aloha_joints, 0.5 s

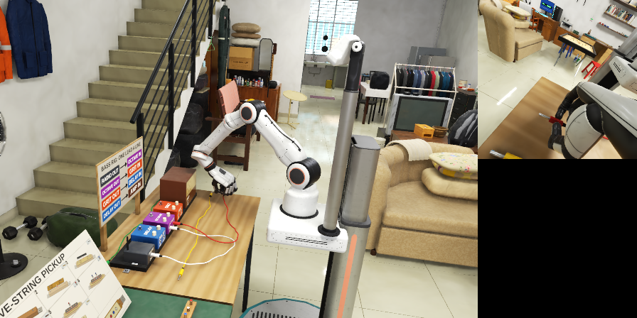R joints 28 47 90 -50 87 145, 459 -346 42, 3 -19 -98, -100 0 -3, 0, tips 24 51 154, 26 80 156, 9 62 93, -14 58 83, -30 58 75. Torso joints 570. Base. Camera 131 1516 910, 13 -94 -33, -98 -16 6
[0.483, 0.817, 1.577, -0.881, 1.522, 2.528, 0.00, 0.024, 0.051, 0.154, 0.026, 0.080, 0.156, 0.009, 0.062, 0.093, -0.014, 0.058, 0.083, -0.030, 0.058, 0.075, 0.570, 0.000, 0.000, 0.000]

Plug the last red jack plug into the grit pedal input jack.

[0.355, 0.629, 1.812, -0.892, 1.342, 2.448, 0.00, 0.026, 0.067, 0.146, 0.029, 0.064, 0.147, 0.009, 0.064, 0.089, -0.015, 0.060, 0.080, -0.030, 0.059, 0.072, 0.570, 0.000, 0.000, 0.000]
